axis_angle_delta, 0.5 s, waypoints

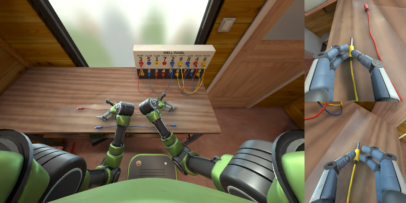R 474 -134 17, 13 -83 -55, -85 -38 38, 9, tips 0 -7 145, 12 24 147, -12 14 147. L 407 321 15, -12 83 -54, 92 -12 -39, 4, tips 0 -2 143, 12 -25 146, -12 -21 150. Base. Head 0 56. Camera 103 1 639, 56 0 -83, 0 -100 0

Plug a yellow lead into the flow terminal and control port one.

right position: 2.2 0.8 3.9; rotation: 0.00 0.02 1.00 13.7; gripper: 0.0; thumb: 0.0 1.2 -0.5; index: 0.0 0.0 0.0; middle: 0.0 -2.2 -1.0
left position: 2.6 -1.0 4.0; rotation: -0.01 -0.01 -1.00 13.9; gripper: 0.0; thumb: 0.0 -1.4 -0.8; index: 0.0 0.0 0.0; middle: 0.0 3.1 -1.4
base: 0.0 0.0 0.0
